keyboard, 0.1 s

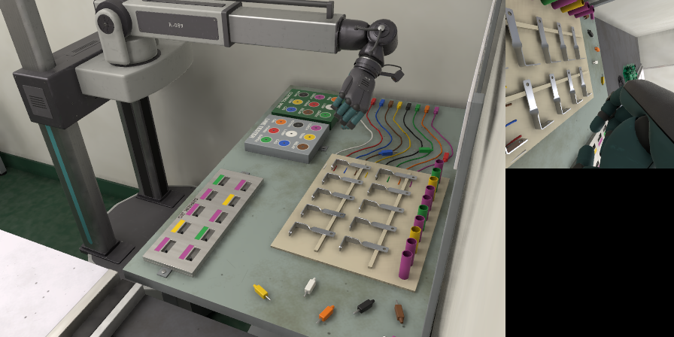R 167 586 988, -55 83 6, -11 -1 -99, 4, tips 18 31 104, 18 64 104, 6 36 87, -9 31 78, -18 32 71. Base. Camera 1517, -4 57 82, 100 7 0

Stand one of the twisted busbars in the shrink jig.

> f13 w2 j1
